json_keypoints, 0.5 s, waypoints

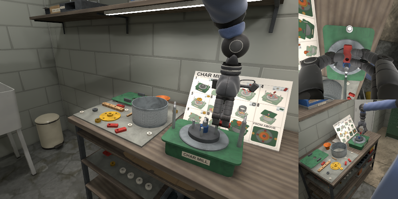R 898 -525 150, 1 0 -100, -94 -33 0, 15, tips 0 -22 160, 15 16 161, -15 16 161. Base. Camera 351 -758 433, 61 71 -35, 76 -65 1
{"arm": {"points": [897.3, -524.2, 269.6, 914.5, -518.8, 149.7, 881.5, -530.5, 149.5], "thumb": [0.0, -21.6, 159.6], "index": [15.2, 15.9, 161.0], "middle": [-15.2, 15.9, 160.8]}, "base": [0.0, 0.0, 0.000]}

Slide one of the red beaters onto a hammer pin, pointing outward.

{"arm": {"points": [896.4, -522.2, 251.6, 906.7, -519.3, 131.6, 887.7, -526.0, 131.5], "thumb": [0.0, -13.6, 154.6], "index": [15.2, 9.9, 157.0], "middle": [-15.2, 10.4, 158.3]}}
